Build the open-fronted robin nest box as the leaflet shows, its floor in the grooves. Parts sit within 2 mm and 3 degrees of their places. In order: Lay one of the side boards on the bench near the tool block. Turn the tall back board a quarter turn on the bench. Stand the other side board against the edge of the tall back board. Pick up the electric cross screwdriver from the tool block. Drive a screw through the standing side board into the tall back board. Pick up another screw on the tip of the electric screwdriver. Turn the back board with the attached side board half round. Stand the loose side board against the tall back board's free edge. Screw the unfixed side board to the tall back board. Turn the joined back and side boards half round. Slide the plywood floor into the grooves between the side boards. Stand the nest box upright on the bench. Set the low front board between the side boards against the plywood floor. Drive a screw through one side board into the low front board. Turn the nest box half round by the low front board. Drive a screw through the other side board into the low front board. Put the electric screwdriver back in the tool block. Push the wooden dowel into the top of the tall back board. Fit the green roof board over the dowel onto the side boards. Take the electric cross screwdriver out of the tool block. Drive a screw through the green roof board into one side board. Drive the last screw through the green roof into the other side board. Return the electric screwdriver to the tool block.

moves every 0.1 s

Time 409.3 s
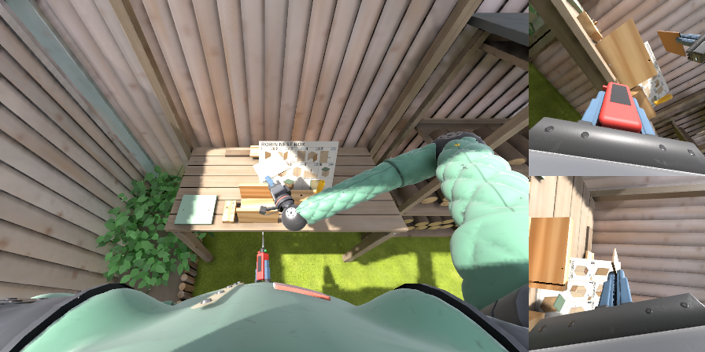C552 R506651359459514590473404503003e639591337 L500720294499499600571429500042e384674243 E500552

R540523468510507502500e519528473
R536528471507508503500e514529475
R534534472505509504500e510531476
R530539476503509505500e506533476
R527542478501508506500e503532477
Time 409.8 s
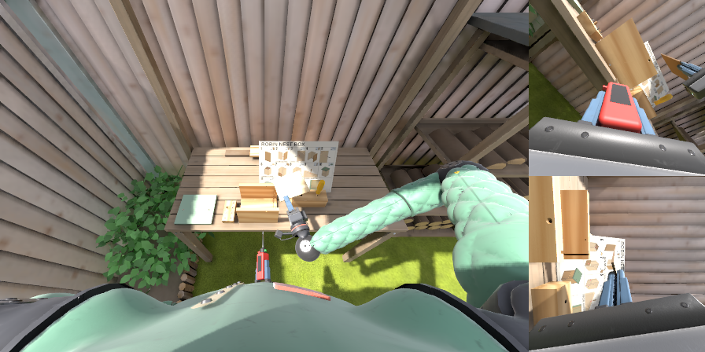C552 R526667345472501596479402495003e646607323 L500720294499499600571429500042e384674243 E500552

R526544479500508507500e501531478
R525545479499509507500e500530478
R525545479499509507500e498530478
R525545479499509506500e498528478
R525545479499509506500e497528477
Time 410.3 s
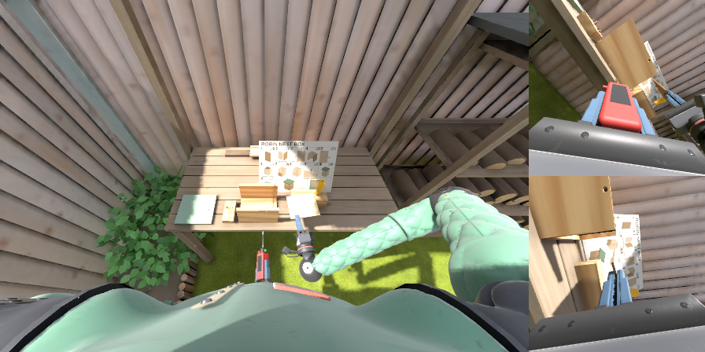C552 R540691335487500599491400499003e646623311 L500720295499499600571429500042e384674243 E500552

R525544479500508507500e498527475
R521542482500507506500e502528467
R516537486499506504500e506527461
R509527491e505521467
R503516496e502511482
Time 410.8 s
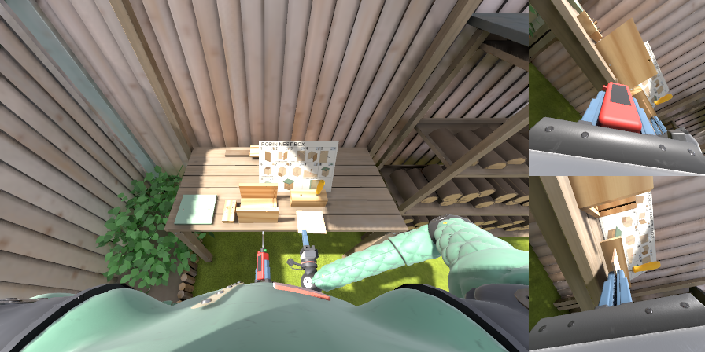C552 R549712327499500600500400500003e648637295 L500720295499499600571429500042e384674244 E500552

R499507500500500500500e500505493
hold
hold
hold
hold
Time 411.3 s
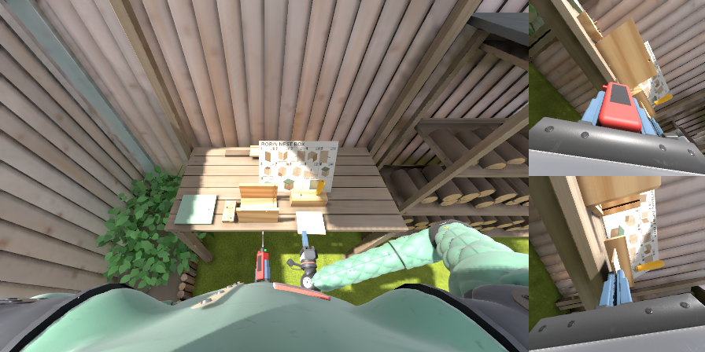C552 R550714327499500600500400500003e648638293 L500720295499499600571429500042e384674244 E500552

hold
hold
R498499499
R497499499
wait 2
R499506499e500505491
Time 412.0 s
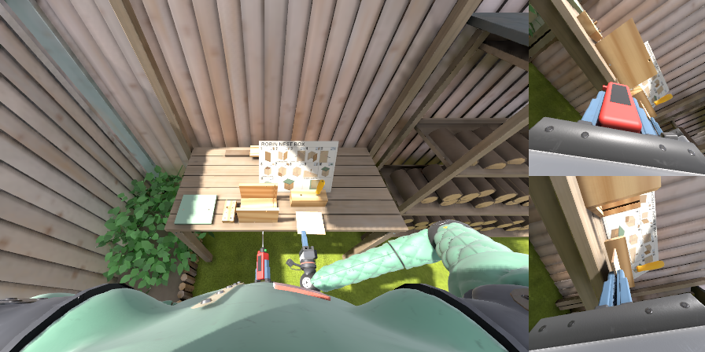C552 R549714327499500600500400500003e647638293 L500720295499499600571429500042e384674243 E500552

R499513499e500511483
R500514498e499510486
R500511499
R499508499
R499507500500500500540
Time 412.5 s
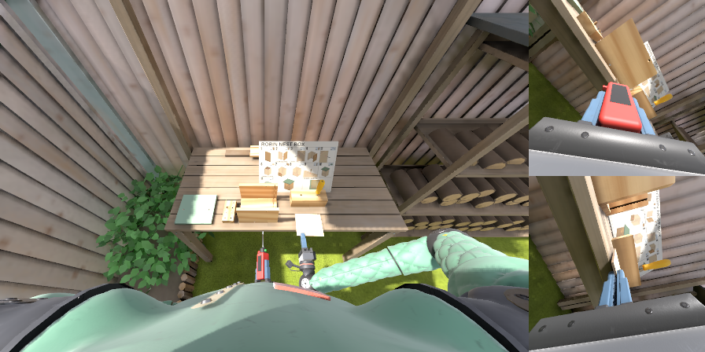C552 R549721327499500600500400500003e646643288 L500720295499499600571429500042e384674244 E500552

R499503499500500500540
R499500499500500500540
R499499499500500500526
hold
hold
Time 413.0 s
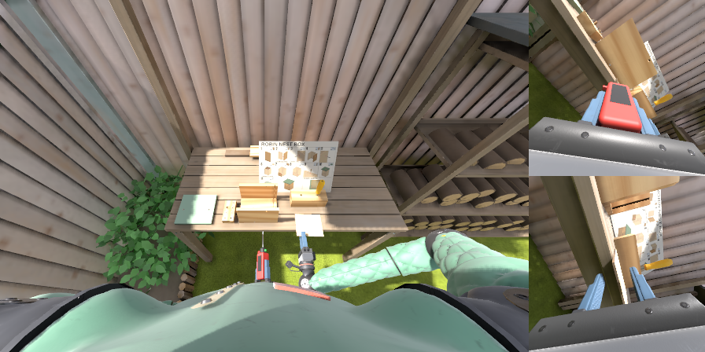C552 R549722327499500600500400500046e646643287 L500720295499499600571429500042e384674244 E500552

hold
hold
R499498491e503503490
R500498482e507506479
R501496472499500500500e508505477
R503491470497500500500e510498484
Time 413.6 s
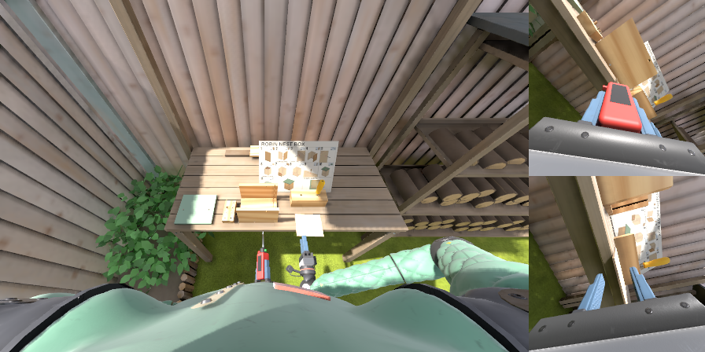C552 R549721321499501600500400501046e648645281 L500720295499499600571429500042e384674244 E500552

R508479473491500500500e522484490
R514467480484500500500e535468493
R518459487480500500500e542457493
R517459489481500500500e539456493
R514473496485500499500
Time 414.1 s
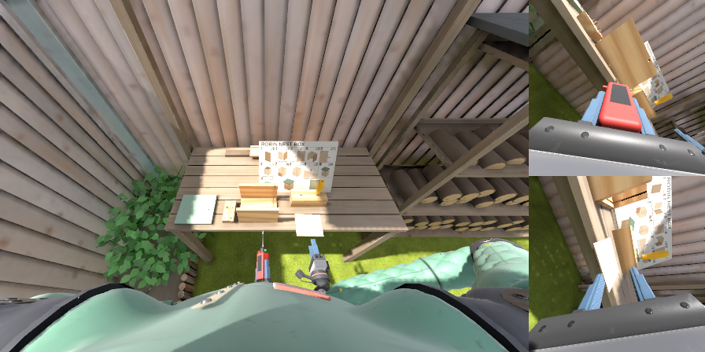C552 R557706311499528596500404528046e665629276 L500720295499499600571429500042e384674244 E500552

R509490502489499499500
R504502506494500500500
R501507505
R498506503
R499501501
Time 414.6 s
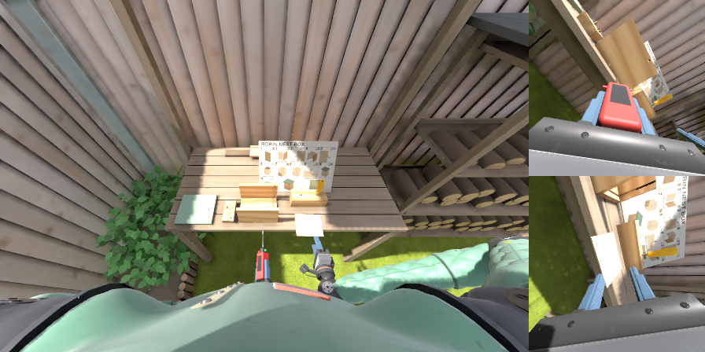C552 R559706313499538593500407538046e668624276 L499720295499499600571429500042e384674244 E500552

hold
hold
hold
R499505502505500500500
R499513505510500500500
R499519507514501500500e482522505
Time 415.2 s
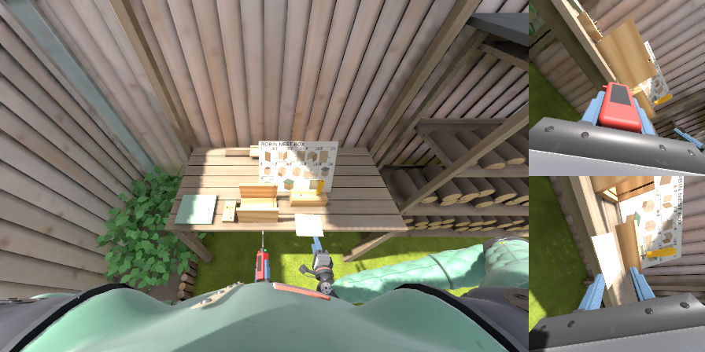C552 R559708314499531595500405531046e666627276 L499720295499499600571429500042e384674244 E500552

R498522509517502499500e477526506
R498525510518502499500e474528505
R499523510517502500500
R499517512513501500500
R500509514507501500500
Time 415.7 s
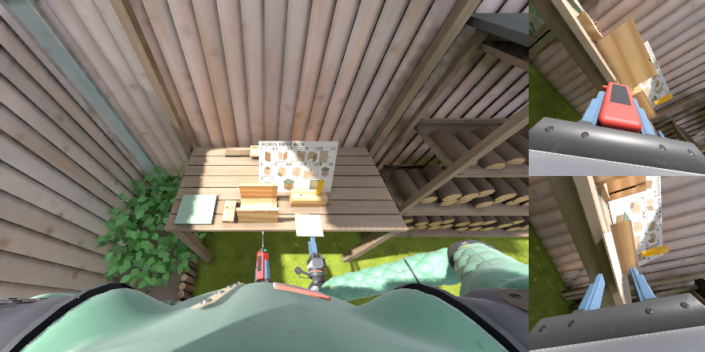C552 R559720320502502600500400502046e654640278 L500720295499499600571429500042e384674244 E500552

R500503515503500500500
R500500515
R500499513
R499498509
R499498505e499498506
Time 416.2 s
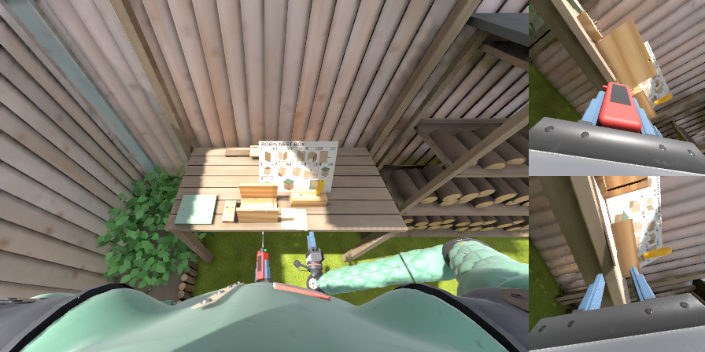C552 R559722327502500600501400500046e653641280 L500720295499499600571429500042e384674244 E500552

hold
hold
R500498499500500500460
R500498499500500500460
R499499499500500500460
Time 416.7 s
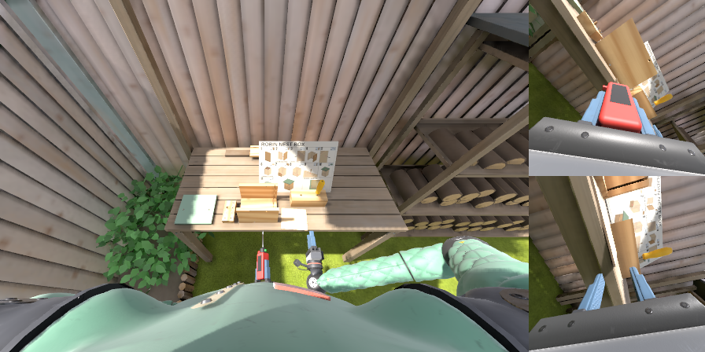C552 R559721328502500600501400500045e653640281 L500720295499499600571429500042e384674244 E500552

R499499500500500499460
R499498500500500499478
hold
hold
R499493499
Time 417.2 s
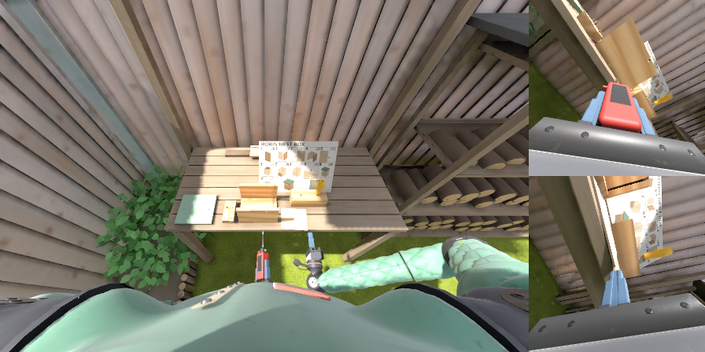C552 R559721328502500600500400500000e653640281 L500720295499499600571429500042e384674244 E500552

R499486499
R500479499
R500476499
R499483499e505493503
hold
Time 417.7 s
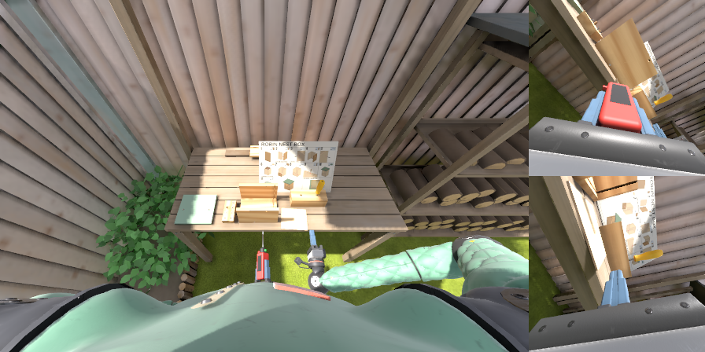C552 R559713328502500600500400500000e657636281 L500720295499499600571429500042e384674244 E500552

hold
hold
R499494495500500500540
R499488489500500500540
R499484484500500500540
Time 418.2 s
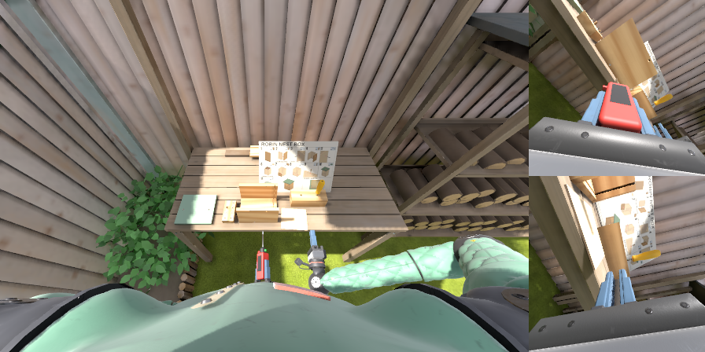C552 R559711326502500600500400500021e658635280 L500720295499499600571429500042e384674244 E500552

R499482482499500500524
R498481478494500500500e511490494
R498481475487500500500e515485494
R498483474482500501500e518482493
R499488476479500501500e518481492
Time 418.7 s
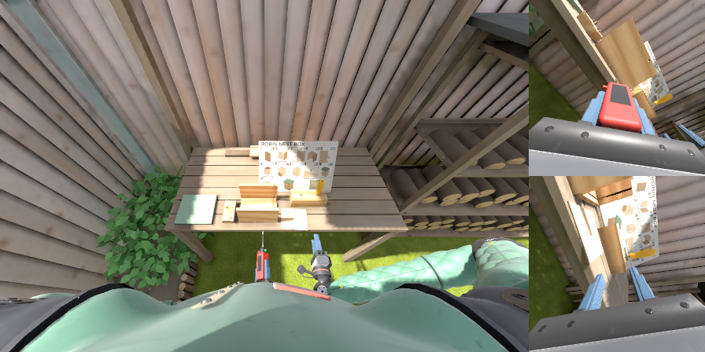C552 R559702315502517598500402517045e664629276 L500720295499499600571429500042e384674244 E500552

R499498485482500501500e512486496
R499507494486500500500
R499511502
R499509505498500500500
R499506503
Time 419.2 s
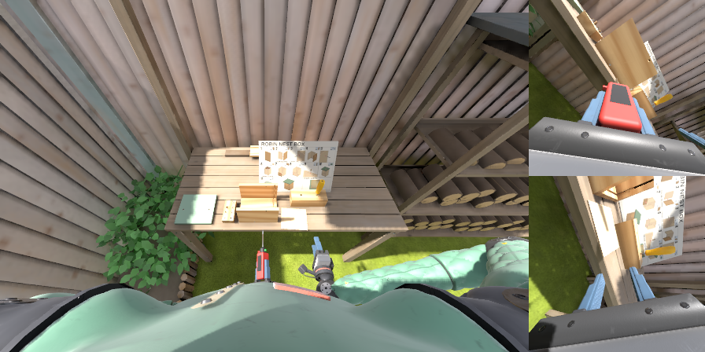C552 R559705312502537593501407537045e667626276 L499720295499499600571429500042e384674244 E500552

R499501500
hold
hold
R488495502500501500500
R474491505e484514513
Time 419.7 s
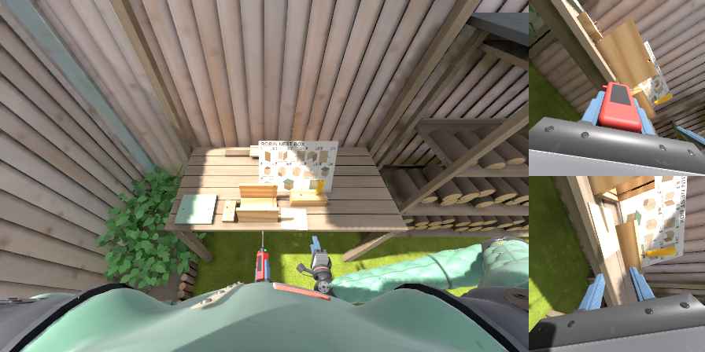C552 R555704313503537593501407537045e666627276 L499720295499499600571429500042e383674244 E500552

R461487507500502500500e474523518
R457487509e469526519
R465496511500502500500e473522516
R479506512
R492510510
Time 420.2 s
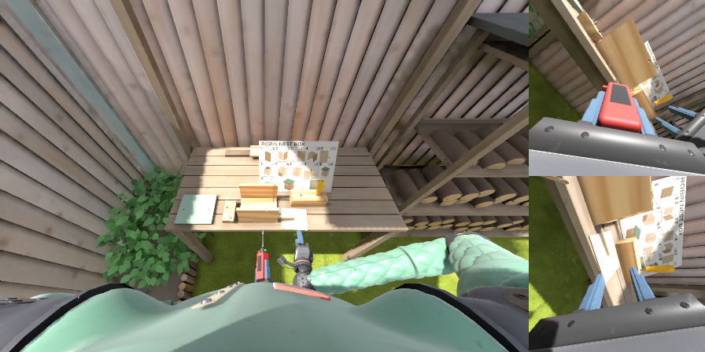C552 R540703319505537593502407537045e654638284 L500720295499499600571429500042e384674244 E500552

R498510506
R500505502
hold
R499499500
hold
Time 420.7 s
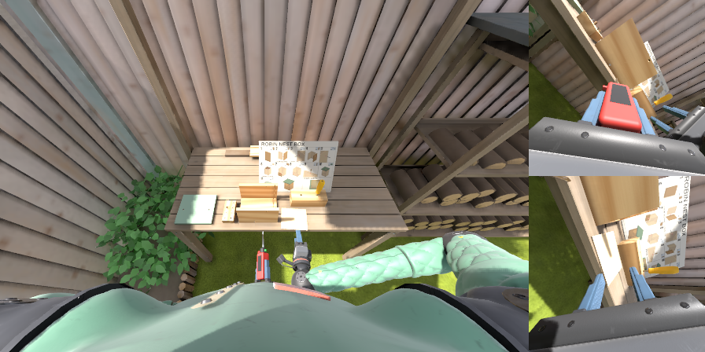C552 R540705320505537593502407537045e652639284 L500720295499499600571429500042e384674244 E500552

hold
hold
hold
L487495499
L473491499
L460488499e464480502
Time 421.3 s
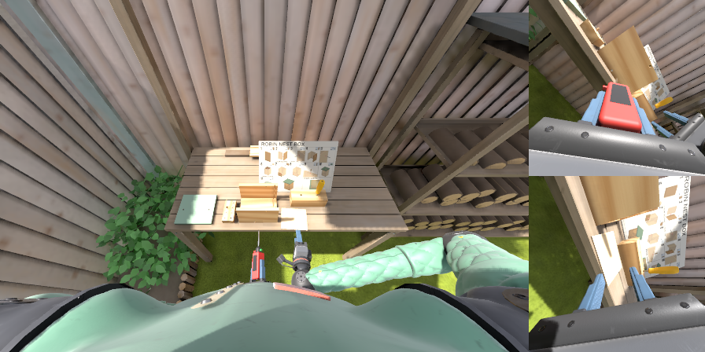C552 R540705320505537593502407537045e652639284 L493718295499499600571429500042e379672243 E500552

L454486499e460476502
L449486500e457473501
L450486499e458472500
L449485499e458470499
L449484499e459467499
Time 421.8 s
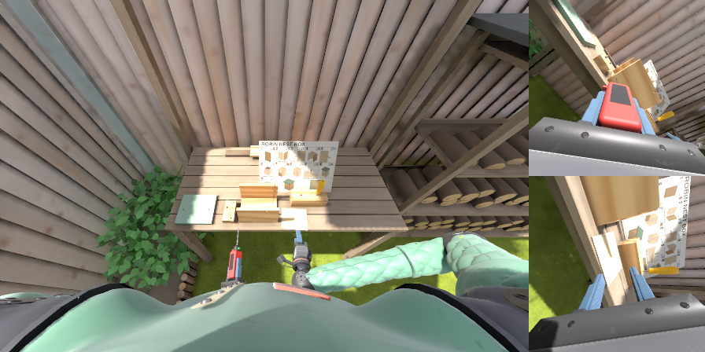C552 R540705320505537593502407537045e653639284 L467711295499499600571429500042e358657243 E500552

L450485500e461466498
L450485500e463465498
L450485499e464463498
L453485499e467464498
L459487499e472467498
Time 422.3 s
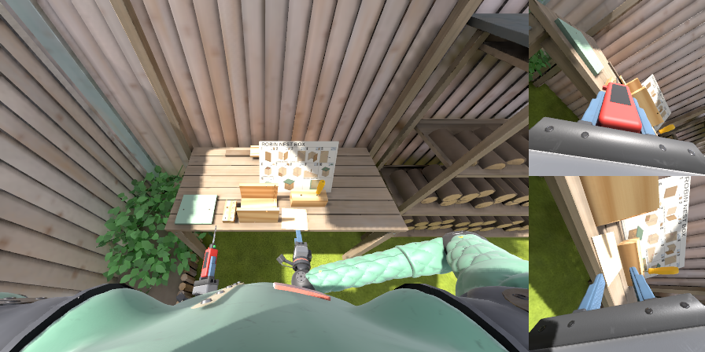C552 R540705320505537593502407537045e653639284 L441704295499499600571429500042e338638241 E500552

L468490499
L483494499
hold
hold
hold
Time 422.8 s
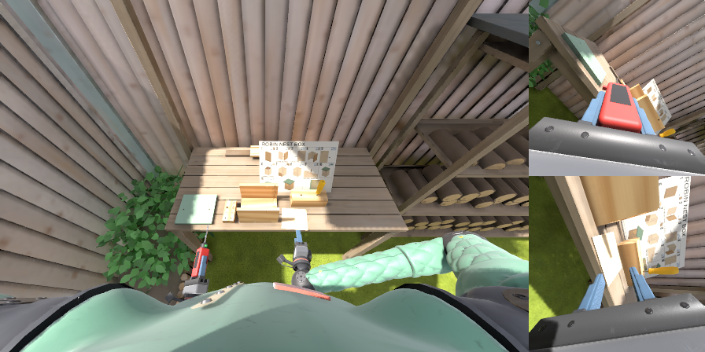C552 R540706320505537593502407537045e653639284 L435702294499499600571429500042e333632240 E500552

hold
hold
R500505502504500500500
R499513506509500499500
R499520509514500499500
R499523511517500499500e479517504
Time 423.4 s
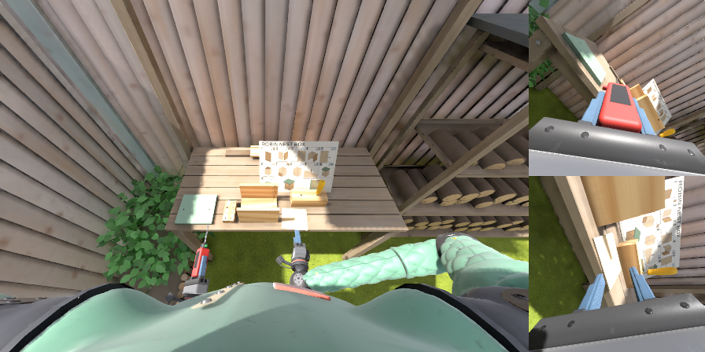C552 R540710323505526596501404526045e649643284 L435702294499499600571429500042e333632240 E500552

R499525511518499499500e476518505
R499524512518499499500e476518505
R499518513513500499500
R500509515507500500500
R502503516503500500500
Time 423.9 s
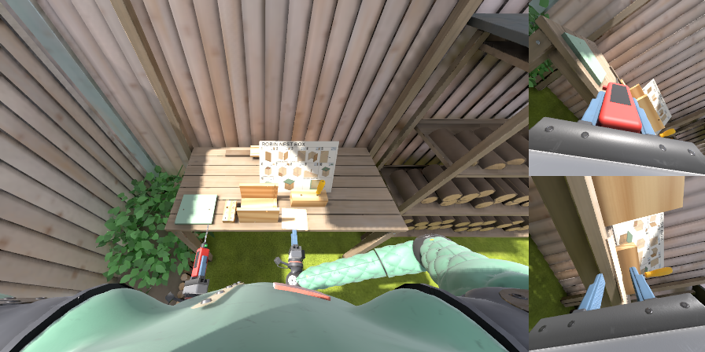C552 R539721330505501600500400501045e640650286 L435702294499499600571429500042e333632240 E500552

R502500515
R501499513
R502498516500500500460
R502498517501501500460
R502498516502501500460
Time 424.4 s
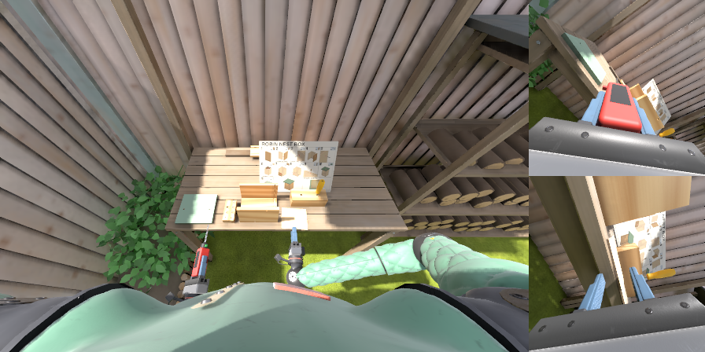C552 R539722334504502600500400502043e640650288 L435702296499499600571429500042e333632242 E500552

R502497516502501500460e496498509
R502489516504501501476
hold
hold
hold
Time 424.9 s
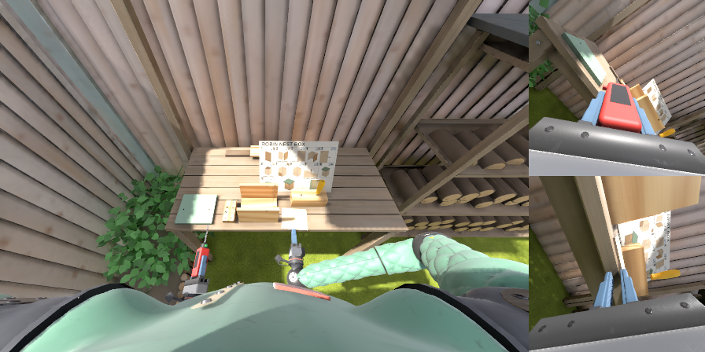C552 R539724332503505600499400505014e640649288 L435702295499499600571429500042e333632241 E500552

hold
hold
hold
hold
hold
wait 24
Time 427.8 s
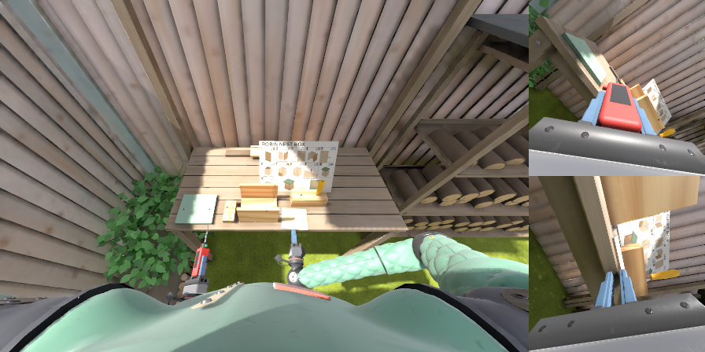C552 R539724333503504600499400504012e640649288 L435702295499499600571429500042e333632241 E500552

hold
hold
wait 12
R502484517
R502478517
R502468517
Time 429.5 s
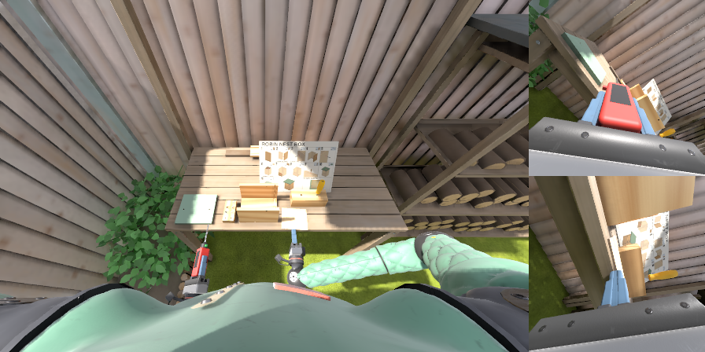C552 R539721333503505600499400505000e641648288 L435702295499499600571429500042e333632241 E500552

R502465517
R501471516
hold
R501497497
hold
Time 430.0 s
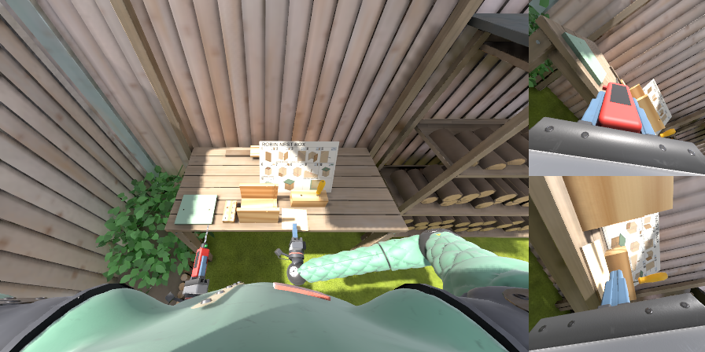C552 R539713336504500600500400500000e643646288 L435703294499499600571429500042e333632240 E500552

hold
hold
hold
R502499499e499499504
R502499499
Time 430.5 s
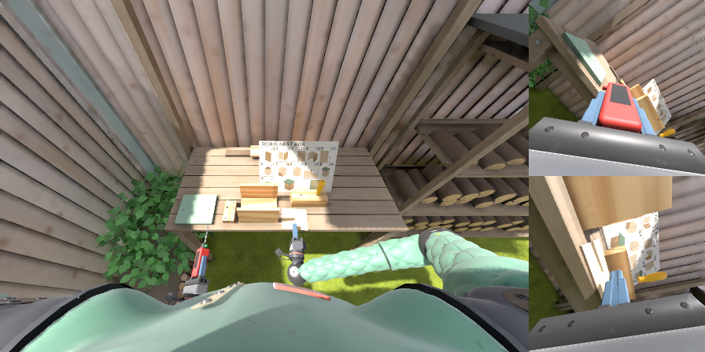C552 R540713336504500600500400500000e643646289 L435702294499499600571429500042e333632240 E500552

hold
hold
R501494494500501500540
R501489490500501500540
R500484485500500500540
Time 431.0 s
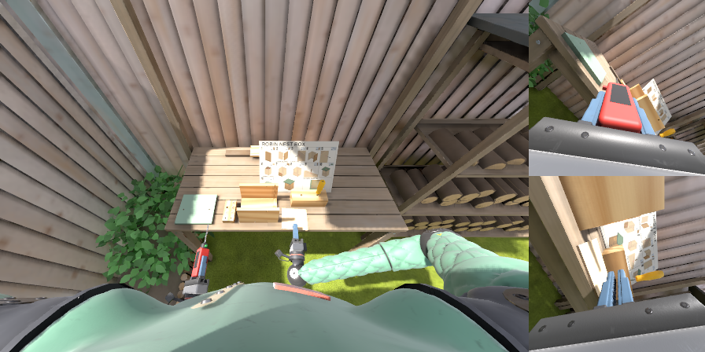C552 R540711334505500600500400500006e644645289 L435702294499499600571429500042e333632240 E500552

R500481482498500500539
R500481478493500500500e511493496
R499481475488500501500e513490496
R499483474482500502500e515488494
R499488477479500501500e515488494
